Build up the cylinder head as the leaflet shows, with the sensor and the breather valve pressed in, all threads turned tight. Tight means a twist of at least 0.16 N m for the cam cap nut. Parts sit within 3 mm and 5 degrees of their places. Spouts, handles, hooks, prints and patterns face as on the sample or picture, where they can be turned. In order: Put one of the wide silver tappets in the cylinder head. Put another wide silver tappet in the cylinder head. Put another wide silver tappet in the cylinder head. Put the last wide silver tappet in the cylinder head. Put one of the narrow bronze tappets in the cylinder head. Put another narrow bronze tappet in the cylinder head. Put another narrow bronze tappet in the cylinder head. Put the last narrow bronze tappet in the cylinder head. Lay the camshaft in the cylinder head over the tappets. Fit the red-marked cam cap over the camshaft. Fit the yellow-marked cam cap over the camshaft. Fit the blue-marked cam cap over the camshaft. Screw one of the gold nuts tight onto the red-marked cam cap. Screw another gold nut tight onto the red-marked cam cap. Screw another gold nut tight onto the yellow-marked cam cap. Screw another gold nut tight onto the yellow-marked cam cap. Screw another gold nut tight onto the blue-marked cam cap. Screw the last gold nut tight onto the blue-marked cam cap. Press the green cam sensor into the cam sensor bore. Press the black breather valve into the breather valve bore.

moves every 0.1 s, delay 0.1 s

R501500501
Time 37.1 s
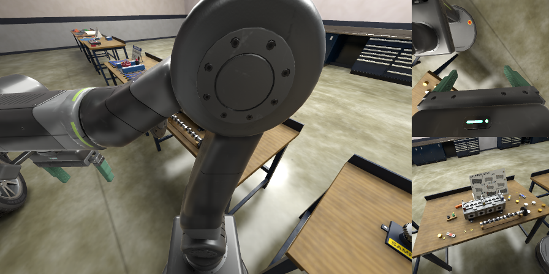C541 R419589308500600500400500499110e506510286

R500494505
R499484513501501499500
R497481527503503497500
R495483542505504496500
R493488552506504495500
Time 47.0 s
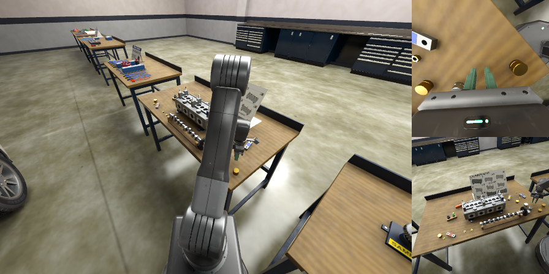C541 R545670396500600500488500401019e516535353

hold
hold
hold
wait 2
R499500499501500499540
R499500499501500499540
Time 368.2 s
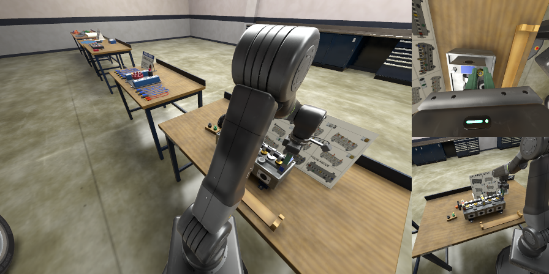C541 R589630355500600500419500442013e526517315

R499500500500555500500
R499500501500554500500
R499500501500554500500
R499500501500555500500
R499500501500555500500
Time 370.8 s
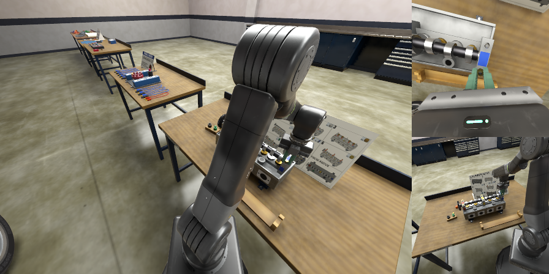C541 R589630355500600500582500443013e526517315

hold
hold
R499499500
R499499500500499500500
R499499500500492500500
R499499499500484500500
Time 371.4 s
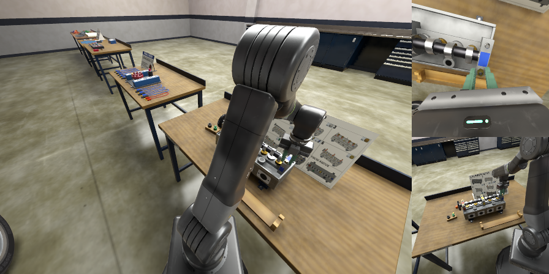C541 R589630355500600500584500446021e526517315

R499499499500476500500
R499500499500469500500
R499500500501459500500
R499499500501450500500
R499499499500446499500
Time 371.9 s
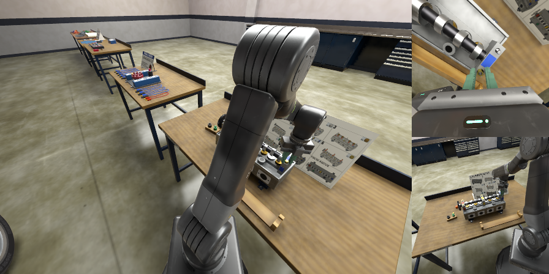C541 R589630355500600500600500503021e526517315

R499499499500446499500
R498500500500446500500
R499500500500445500500
R499499500500445500500
R499499499500446500500
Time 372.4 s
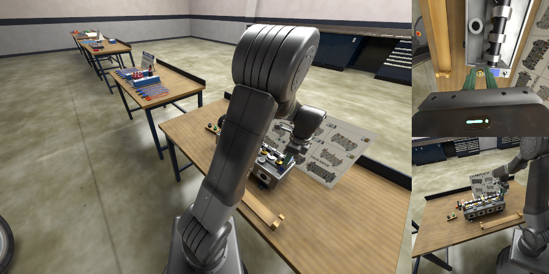C541 R589630355500600500547500588021e526517315

R499500499500446500500
R499500499500445500500
R499499500500445500500
R499499500500445500500
R499499500500445500500
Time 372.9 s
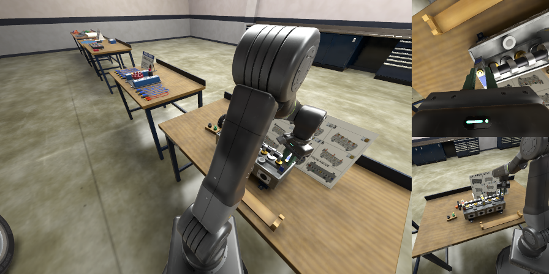C541 R589630355499600500448500585021e526517315

R499499499500446499500
R499500499500446499500
R499500500500445500500
R499499500500445500500
R499499500500446500500
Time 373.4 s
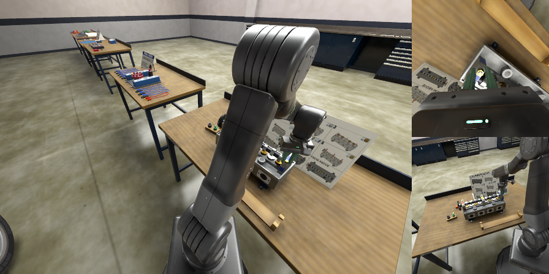C541 R589630355500600500400500497021e526517315

R499499499500446500500
R499500499500445500500
R499500499500445500500
R499499500500447500500
R499499500500455500500
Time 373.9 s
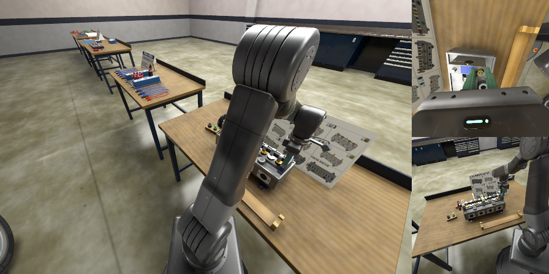C541 R589630355500600499452499412021e526517315

R499499500501465500500
R499500499501481500500
R499499499500494499500
hold
R498500500500500500479
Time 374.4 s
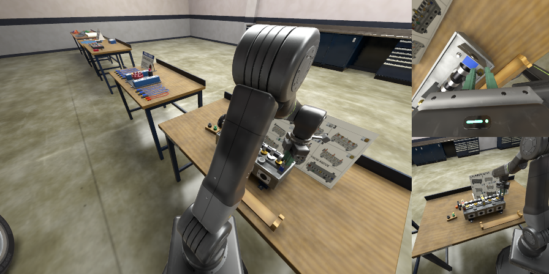C541 R589630355500600500493500400021e526517315

hold
hold
hold
hold
hold
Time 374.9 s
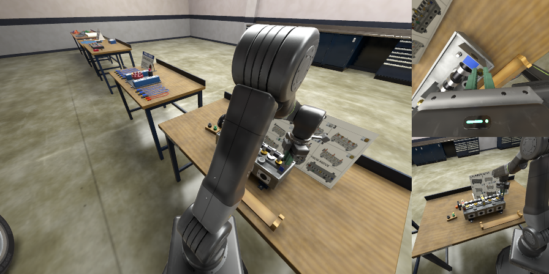C541 R589630355500600500493500400013e526517315

R499499500500503500500
R499499500500518500500
R499499500500534500500
R499499500500546500500
R499499500500552500500
